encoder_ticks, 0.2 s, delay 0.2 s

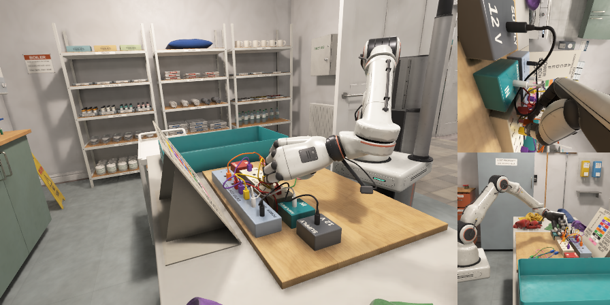R joints -26 38 85 -100 87 30, 716 38 96, -12 -83 -54, 97 -20 10, 2, tips 20 48 177, 24 77 178, 9 64 89, -14 62 79, -31 59 72. Torso joints 390. Base. Camera 1194 536 388, -53 -80 -29, -82 57 -6
1754,2477,3019,913,3040,2387,2,20,48,177,24,77,178,9,64,89,-14,62,79,-31,59,72,390,0,0,2048

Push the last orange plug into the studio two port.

1752,2475,3022,911,3044,2387,0,23,71,170,27,59,171,9,64,89,-15,61,79,-30,59,72,390,0,0,2048
